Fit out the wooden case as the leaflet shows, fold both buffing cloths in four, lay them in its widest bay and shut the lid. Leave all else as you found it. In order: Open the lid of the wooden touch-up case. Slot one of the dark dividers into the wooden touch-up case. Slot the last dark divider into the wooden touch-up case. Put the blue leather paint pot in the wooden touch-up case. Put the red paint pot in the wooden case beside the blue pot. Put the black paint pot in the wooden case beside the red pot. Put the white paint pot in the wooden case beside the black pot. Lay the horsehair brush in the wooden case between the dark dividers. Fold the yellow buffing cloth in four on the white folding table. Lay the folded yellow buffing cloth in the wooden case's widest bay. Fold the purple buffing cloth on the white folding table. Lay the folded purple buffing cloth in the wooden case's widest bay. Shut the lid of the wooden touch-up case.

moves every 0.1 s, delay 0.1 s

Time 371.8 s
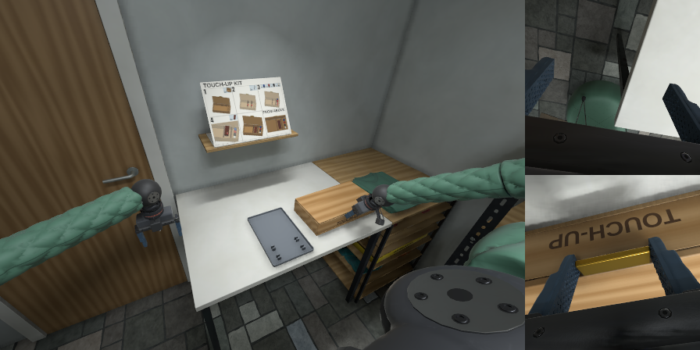C532 R609678437478587545410500456070e666549325 L408659380500600500591500542110e345594270 E465532

hold
hold
R499497498501500500505
R501491495
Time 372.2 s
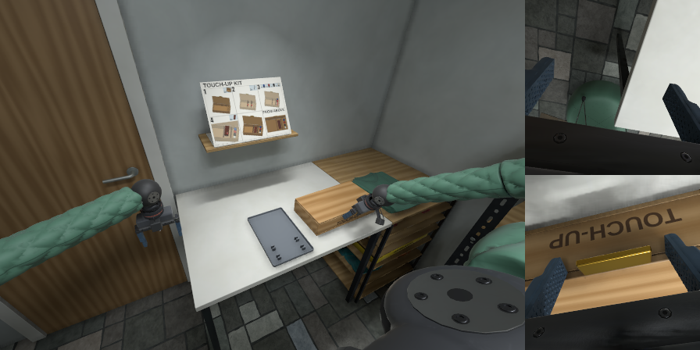C533 R609678437478587544410500456099e666549325 L408659380500600500591500542110e345594270 E465532

R503484491500500500506
R504476487499500500500
R503471485497500499500
R502467485494500497500
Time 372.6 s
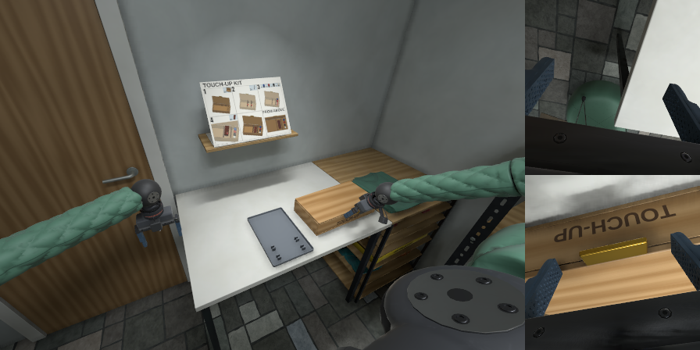C533 R610673434478587544410500456110e668545321 L408659380500600500591500542110e345594270 E465532

R499467486491500495500
R497467488489500495500
R498467489489500495500
R498469489490499495500e501502499
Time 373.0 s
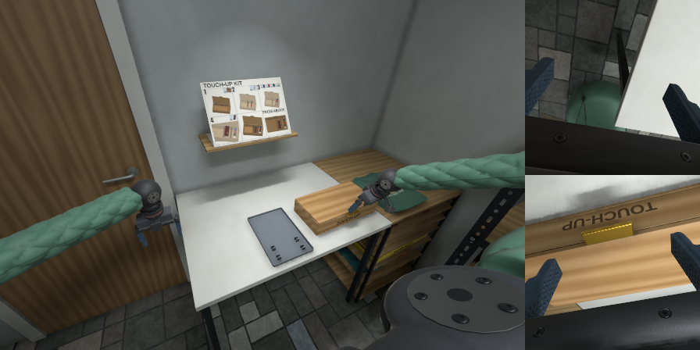C532 R610659429484593534410500457110e670540315 L408659381500600500591500542110e345594270 E465532

R498473490491499496500
R499478492493500497500
R500485494495500497500
R499491496
